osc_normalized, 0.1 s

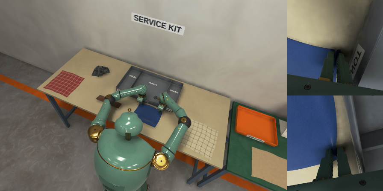R 621 -106 13, -2 0 -100, 100 -8 -2, 10. L 632 95 14, 1 1 -100, 100 -3 1, 8. Base. Camera -241 -193 1287, 59 18 -78, 37 -93 7

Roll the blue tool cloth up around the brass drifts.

[-0.004, 0.000, 0.000, 0.000, 0.000, 0.000, 0.86, -0.006, 0.001, 0.000, 0.003, 0.005, 0.001, 0.88, 0.000, 0.000, 0.000]
